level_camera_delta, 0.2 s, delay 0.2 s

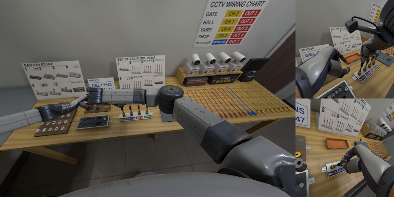R -180 519 393, 0 100 1, 56 0 83, 0, tips 16 42 123, 22 46 122, 5 59 126, -10 43 56, -22 42 51. L -304 482 372, 72 68 12, -13 30 -94, 10, tips 15 -29 124, 15 -64 125, 7 -44 74, -10 -40 66, -21 -39 60. Base. Head -7 49. Camera 656, 0 75 66, 100 0 0

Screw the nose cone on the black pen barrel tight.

R503501501499500500500t500499500i500501500m500501500r500500500l500500500 L501500500500500500501t500500500i500500500m500500499l500500500 B500500500
